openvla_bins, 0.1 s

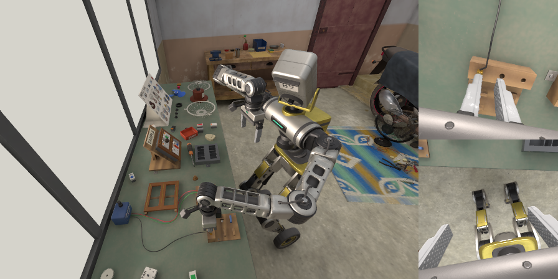R 180 -34 833, 4 77 63, -34 -58 74, 110. L 3 338 742, 5 78 63, -6 -63 78, 19. Base. Camera 808, -5 -77 -63

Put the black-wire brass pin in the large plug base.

128 128 128 128 128 128 255 128 131 127 128 128 128 44 128 128 128
